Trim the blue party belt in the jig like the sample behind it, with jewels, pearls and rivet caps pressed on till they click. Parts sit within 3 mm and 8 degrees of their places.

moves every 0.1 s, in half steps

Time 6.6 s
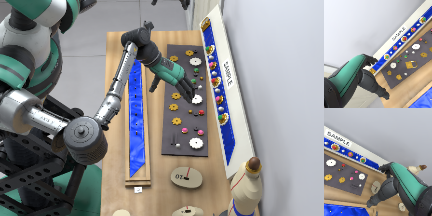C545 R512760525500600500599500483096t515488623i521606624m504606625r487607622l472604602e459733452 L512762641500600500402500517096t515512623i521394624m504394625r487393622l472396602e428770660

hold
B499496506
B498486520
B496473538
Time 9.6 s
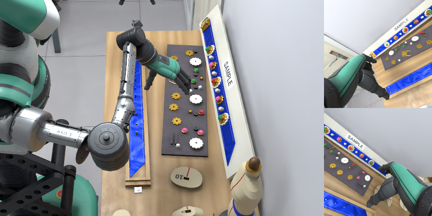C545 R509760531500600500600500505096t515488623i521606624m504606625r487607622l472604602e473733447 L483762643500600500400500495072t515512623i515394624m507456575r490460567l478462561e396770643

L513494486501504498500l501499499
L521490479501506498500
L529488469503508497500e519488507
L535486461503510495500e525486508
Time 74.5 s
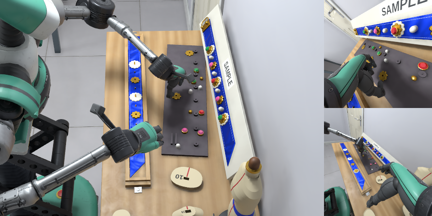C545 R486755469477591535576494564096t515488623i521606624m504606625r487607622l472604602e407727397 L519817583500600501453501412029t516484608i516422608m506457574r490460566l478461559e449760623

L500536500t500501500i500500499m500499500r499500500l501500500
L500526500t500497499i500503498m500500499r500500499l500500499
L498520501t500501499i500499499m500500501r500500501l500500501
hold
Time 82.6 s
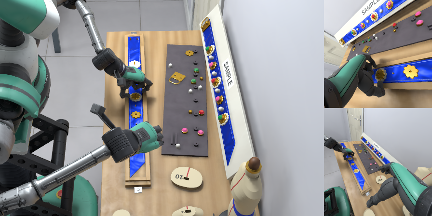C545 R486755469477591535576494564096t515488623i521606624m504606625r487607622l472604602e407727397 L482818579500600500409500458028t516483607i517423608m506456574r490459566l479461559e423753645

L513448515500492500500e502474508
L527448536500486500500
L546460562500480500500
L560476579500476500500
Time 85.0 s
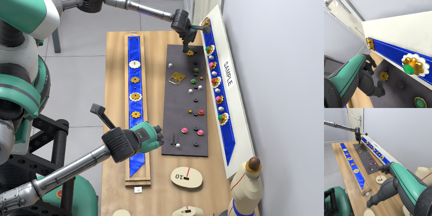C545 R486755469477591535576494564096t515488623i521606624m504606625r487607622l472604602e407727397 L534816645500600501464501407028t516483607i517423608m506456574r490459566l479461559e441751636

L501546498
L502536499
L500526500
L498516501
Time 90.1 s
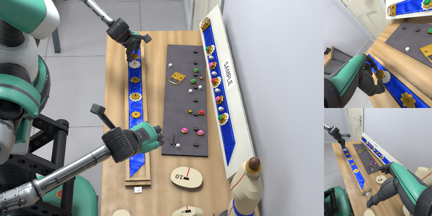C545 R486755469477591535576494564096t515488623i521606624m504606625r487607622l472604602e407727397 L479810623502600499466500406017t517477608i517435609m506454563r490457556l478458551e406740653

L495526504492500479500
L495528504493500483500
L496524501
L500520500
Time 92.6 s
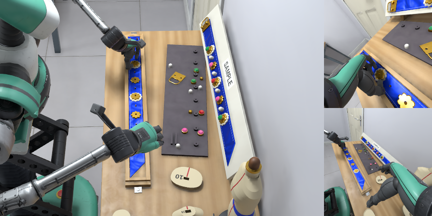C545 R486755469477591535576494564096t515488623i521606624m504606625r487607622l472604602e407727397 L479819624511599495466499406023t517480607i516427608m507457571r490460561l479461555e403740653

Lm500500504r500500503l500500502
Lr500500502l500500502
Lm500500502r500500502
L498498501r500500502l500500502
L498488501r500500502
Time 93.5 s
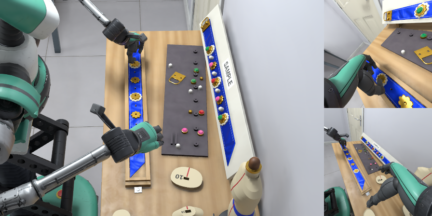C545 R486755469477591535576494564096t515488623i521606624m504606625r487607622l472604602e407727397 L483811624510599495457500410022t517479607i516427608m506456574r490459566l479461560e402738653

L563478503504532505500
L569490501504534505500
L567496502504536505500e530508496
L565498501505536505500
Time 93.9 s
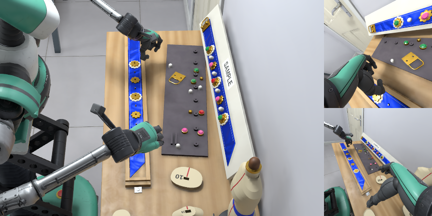C545 R486755469477591535576494564096t515488623i521606624m504606625r487607622l472604602e407727397 L497809624504600497435500424022t517479607i516427608m506456574r490459566l479461560e408740652

L565498502505534503500
L567506502503534503500
L567510502503532503500
L550516500503524503500
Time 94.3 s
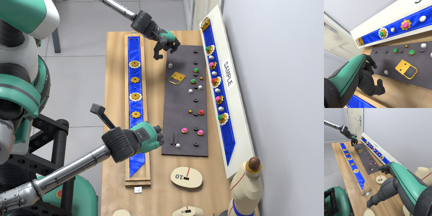C545 R486755469477591535576494564096t515488623i521606624m504606625r487607622l472604602e407727397 L511811624500600499419500442022t517479607i516427608m506456574r490459566l479461560e415743650

L531522500502516501500
L515516500502508499500
hold
hold
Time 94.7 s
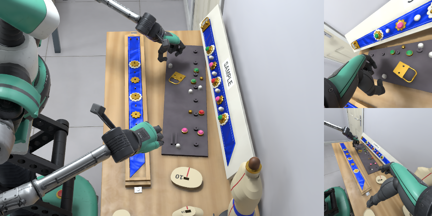C545 R486755469477591535576494564096t515488623i521606624m504606625r487607622l472604602e407727397 L514813624500600501416500446022t517479607i516427608m506456574r490459566l479461560e418745649

L498500501
L498504501t500497500i500503500
L500520500t501495500i501505500
L500536500i501505500
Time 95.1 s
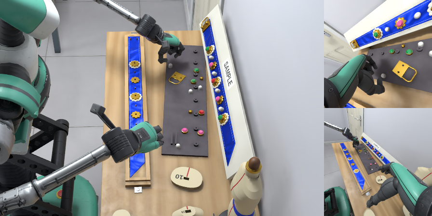C545 R486755469477591535576494564096t515488623i521606624m504606625r487607622l472604602e407727397 L514816624500600500416500446017t517476607i517431608m506456574r490459566l479461560e418745649

L500538500
L500530500t500501500
L500522500t499500499i500503499m500500499l500500499
L498516501i500501500m499500500l500500499
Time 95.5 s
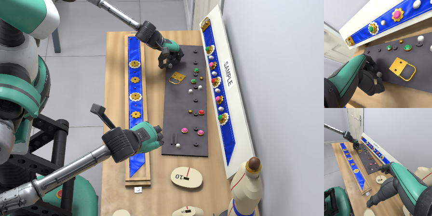C545 R486755469477591535576494564096t515488623i521606624m504606625r487607622l472604602e407727397 L514822624500600500416500446014t517475606i517434607m506456574r490459566l479461559e419748648

L500508500t500499499i500502499
L500502500t501499500i500499500m500500501l500500501
hold
hold
Lt500495500i500504500
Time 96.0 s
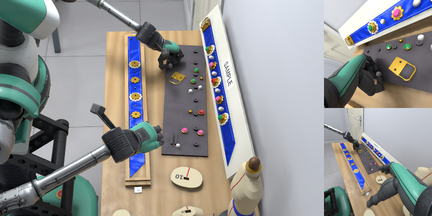C545 R486755469477591535576494564096t515488623i521606624m504606625r487607622l472604602e407727397 L514823624500600500416500446013t518473606i518433607m506456575r490459566l479461560e420748648

hold
Li501505500
Lt500498500i501505500
hold
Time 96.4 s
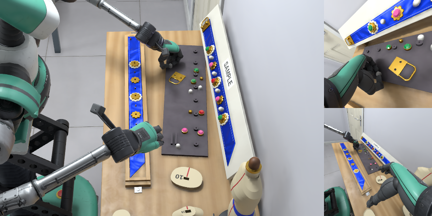C545 R486755469477591535576494564096t515488623i521606624m504606625r487607622l472604602e407727397 L514823624500600500416500446005t518468606i518440608m506456575r490459566l479461560e420748648

Lt500498500i500505500
Lt500497500i500505500
Lt500499500i499500500
Lt500499498i500502498m500500499l500500499
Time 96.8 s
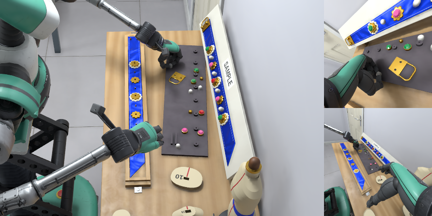C545 R486755469477591535576494564096t515488623i521606624m504606625r487607622l472604602e407727397 L514823624500600500416500446003t517467607i518441608m506456575r490459566l479461560e420748648

Lt501496497i501505497m500500497r500500497l501500497
Lt501494497i501507496
Lm500500497r500500497l501499497
L500496500t500493497i501508496m500500497r500500497l501500497
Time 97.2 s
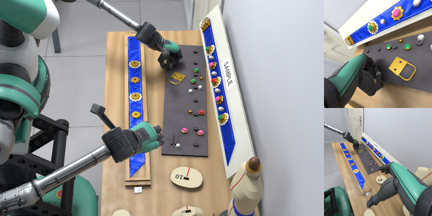C545 R486755469477591535576494564096t515488623i521606624m504606625r487607622l472604602e407727397 L514823624500600500416500446002t518467606i518442608m506456571r490459563l479460556e420748648

L500488500m500500497
L499476498500502500500m500500497r500500497l500500498
L498464499m500500497r500500497l500500498
L486452496500508500500
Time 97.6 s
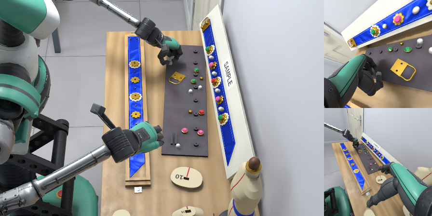C545 R486755469477591535576494564096t515488623i521606624m504606625r487607622l472604602e407727397 L514817624500600500415500447002t518467606i518442608m507456567r490460559l479461554e419747649

L468440488500518500500m500500497r500499497l500499498
L447446480498528501500
L431466476498534501500m500500497
L422484472500536500500
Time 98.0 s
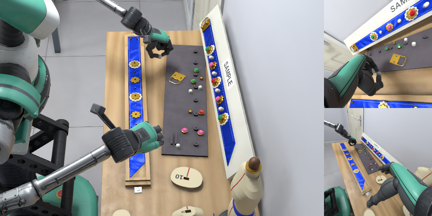C545 R486755469477591535576494564096t515488623i521606624m504606625r487607622l472604602e407727397 L501808620500600500406500466002t518467606i518442608m507456564r490459557l479460552e407739652

L421496470500536500500m500499498r499499499l500499499
L422500472498534501500
L423504472499530502500
L435506477501524502500e449474498
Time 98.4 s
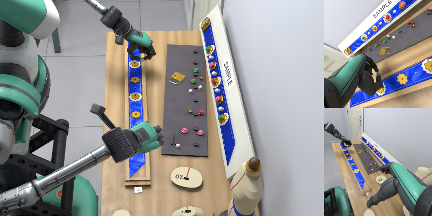C545 R486755469477591535576494564096t515488623i521606624m504606625r487607622l472604602e407727397 L485808614500600500401500489003t518467606i518442608m507455563r490458556l478459551e393730653

L454512484500518500500
L474516491498510501500
L488520495
L498518499
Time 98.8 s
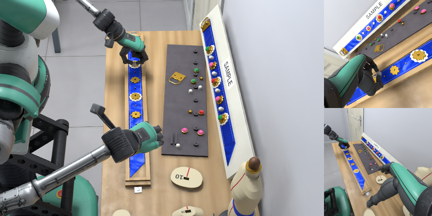C545 R486755469477591535576494564096t515488623i521606624m504606625r487607622l472604602e407727397 L480811612500600499400500495003t518467606i518442608m507455563r490458556l478459551e389728653

L501516502500500500500
L501510502
hold
hold
hold
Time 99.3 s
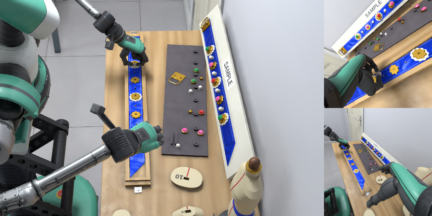C545 R486755469477591535576494564096t515488623i521606624m504606625r487607622l472604602e407727397 L480813612500600499400500495003t518467606i518442608m507455563r490458556l478459551e389729653

L499514498
L500528500
L500528500
L501520502
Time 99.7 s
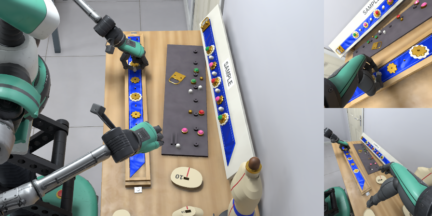C545 R486755469477591535576494564096t515488623i521606624m504606625r487607622l472604602e407727397 L480818612500600499400500495003t518467606i518442608m507455563r490458556l478459551e391730653

L500516500
L500512500
L500508500
hold
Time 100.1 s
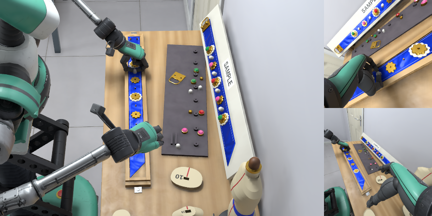C545 R486755469477591535576494564096t515488623i521606624m504606625r487607622l472604602e407727397 L480820612500600499400500495003t518467606i518442608m507455563r490458556l478459551e392731653

hold
L498504501t501486493i503514492m500500501r500499501l500500501
L498506501t502478486i505522485m500500502
L498510501t503474482i506525481m500500501
L498516501t503473482r500500499l501500499
L498522501m500500499
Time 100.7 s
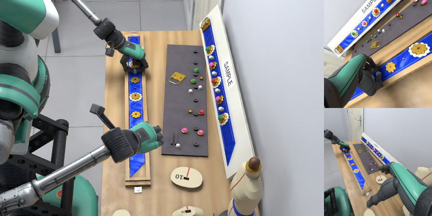C545 R486755469478591535576494564096t515488623i521606624m504606625r487607622l472604602e407727397 L480820612501600500400501496003t518466606i518442608m506455564r490457557l478459552e393732653

L498528501
L500532500t504474482
L500534500
hold
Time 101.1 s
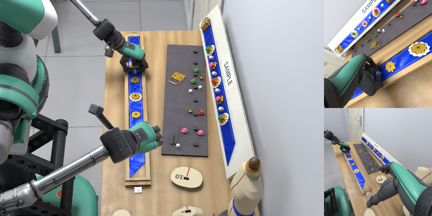C545 R485754469478591535576494564096t515488623i521606624m504606625r487607622l472604602e407727397 L480821612502600500400502496003t518466605i518441607m507455563r490458556l478459551e393732654

hold
R507502504 L505504503500500500500
hold
hold
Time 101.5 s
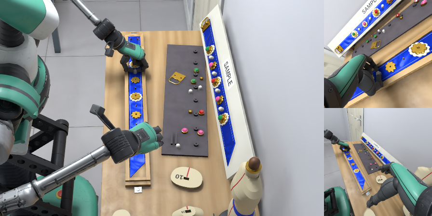C545 R486755469477591535576494564096t515488623i521606624m504606625r487607622l472604602e407727397 L480821612502600499400502496002t518466606i518441608m507455563r490458556l478459551e392732653

hold
hold
L502506501
L501504502
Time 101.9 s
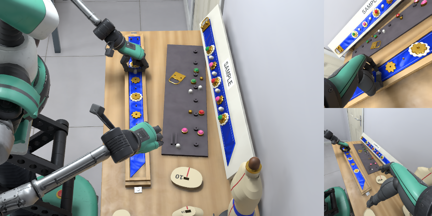C545 R486755469478591535576494564096t515488623i521606624m504606625r487607622l472604602e407727397 L480820612502600500400502496002t518466606i518441608m507455563r490458556l478459551e393732653

L501502502
Lt503477485i505523484r500499500
L501502502t501490495i502511495
Lt500500499i500500499r500501500
Lt500501500i500499500r500501500
Lt500502500i500497500
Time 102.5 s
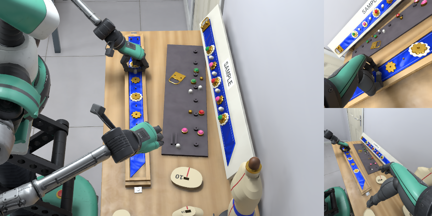C545 R486755469477591535576494564096t515488623i521606624m504606625r487607622l472604602e407727397 L480820612502600500400502496003t518466606i518441608m507455563r490458556l478459551e392731653

Lt500503500i500497500
L498500501t500505500i499495500m500500501
Lt499507501i499494500m500501505r500502503l501502502
Lt499504500m500500506r500501506l500502505
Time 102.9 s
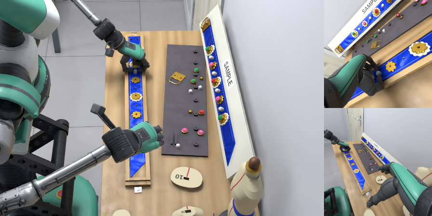C545 R486755469477591535576494564096t515488623i521606624m504606625r487607622l472604602e407727397 L480821612502600500400502496011t518472606i518436608m507456565r490459557l479459551e392731653

Lm500500506r500501505l500501504
Lm500500506l500501503
Lm500501505r500500502l500500503
Lr500500502
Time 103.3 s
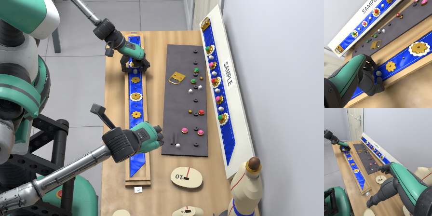C545 R486755469477591535576494564096t515488623i521606624m504606625r487607622l472604602e407727397 L480821612502600500400502496014t517474606i517433608m507456573r490460562l478461556e392731653

Lr500500502l500499503
L500498500r500500502l501500502
L500488500r500500502
L502474499r500500502
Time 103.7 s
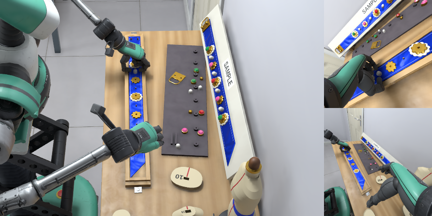C545 R486755469477591535576494564096t515488623i521606624m504606625r487607622l472604602e407727397 L480820612502600500400502496014t517474606i517433608m507457574r490460565l479461559e392731653

L506458490500498500500
L510444476500494500500
L521448448499490502500
L535464419499488502500
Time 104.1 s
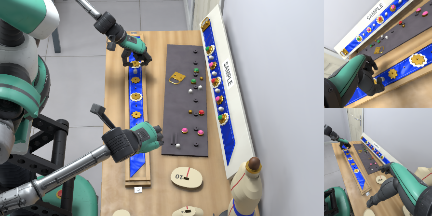C545 R486755469478591535576494564096t515488623i521606624m504606625r487607622l472604602e407727397 L483809607501600499400501491014t517474606i517433608m507457574r490460566l479461559e393731653

L546482404500486500500
L547494400500484500500
L546500398500482500500e622566468
L546500398500482500500
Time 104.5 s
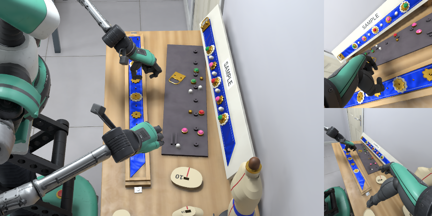C545 R486755469477591535576494564096t515488623i521606624m504606625r487607622l472604602e407727397 L492807586501600499402501480014t517474606i517433608m507457574r490460566l479461559e416745650

L547500400500482500500
L544502398500482500500
L544500398500482500500
L544500398500482500500e596534406
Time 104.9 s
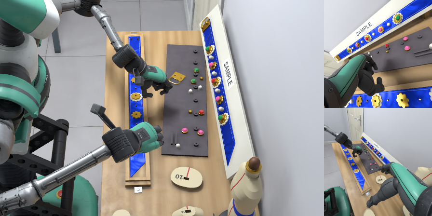C545 R486755469477591535576494564096t515488623i521606624m504606625r487607622l472604602e407727397 L502807564501600500406501467014t517474606i517433608m507457574r490460566l479461559e440757634

L544500398500482500500e588524398
L544500398500484500500e576520393
L544500398500484500500e564516388
L542500399500484500500e553510387
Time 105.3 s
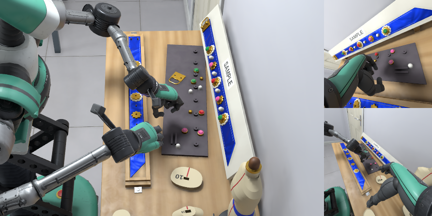C545 R486755469477591535576494564096t515488623i521606624m504606625r487607622l472604602e407727397 L511807543500600500411500455014t517474606i517433608m507457574r490460566l479461559e456761611

L539504404500488500500e540506391
L536512415500490500500e528504401
L526522439499492498500
L515530465499494498500
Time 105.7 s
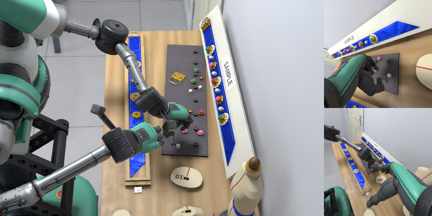C545 R486755469477591535576494564096t515488623i521606624m504606625r487607622l472604602e407727397 L519810525500600501415500447014t517474606i517433608m507457574r490460566l479461559e463762590

L506524486
hold
hold
hold
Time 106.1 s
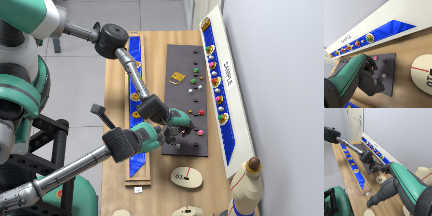C545 R486755469477591535576494564096t515488623i521606624m504606625r487607622l472604602e407727397 L519813523500600501416501446014t517474606i517433608m507457574r490460566l479461559e462763588

hold
hold
L500520500
L498538499
L498538499
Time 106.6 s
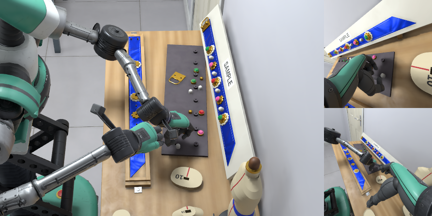C545 R486755469477591535576494564096t515488623i521606624m504606625r487607622l472604602e407727397 L519817523500600501416501446014t517474606i517433608m507457574r490460566l479461559e462765587

L500528500
L500522500
L498516501
L498508501
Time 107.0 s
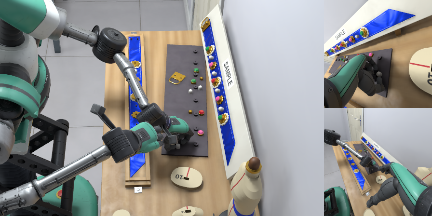C545 R486755469477591535576494564096t515488623i521606624m504606625r487607622l472604602e407727397 L519822523500600500416501446014t517474606i517433608m507457574r490460566l479461559e461767587

L500502500
hold
hold
Lt500497500i500503499
Lt500495500i500506500
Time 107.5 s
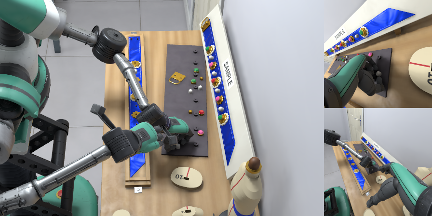C545 R486755469477591535576494564096t515488623i521606624m504606625r487607622l472604602e407727397 L519822523501600500416501446011t517472606i517435608m507457574r490460566l479461559e461767587

hold
Lt500497500i500505500
Lt500498500i501506500
Lt500498500
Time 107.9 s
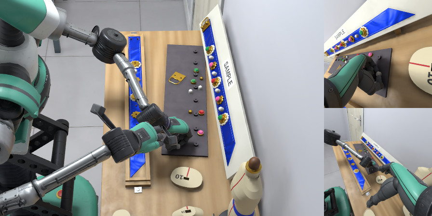C545 R486755469477591535576494564096t515488623i521606624m504606625r487607622l472604602e407727397 L519822523501600500416501446004t517468606i518441608m507457574r490460566l479461559e461767587

Lt501497500i501505500
Lt500500499i500502498
Lt501497498i501504497m500500498r500500498l500500498
Lt501494496i501506495m500500497r500500497
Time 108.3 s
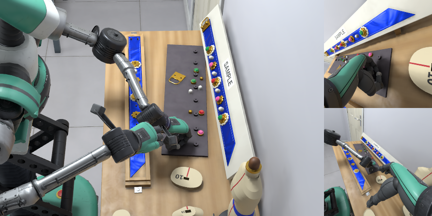C545 R486755469477591535576494564096t515488623i521606624m504606625r487607622l472604602e407727397 L519822523501600500416501446003t518468606i519443608m507457573r490460565l479461558e461767587

Lm500500497l501500497
L500492500t500493497i501509496m500500497r500500497
L500482500m500500497r500500497l501499498
L498468501500502500500m500500497r500500497l500500498e507484509
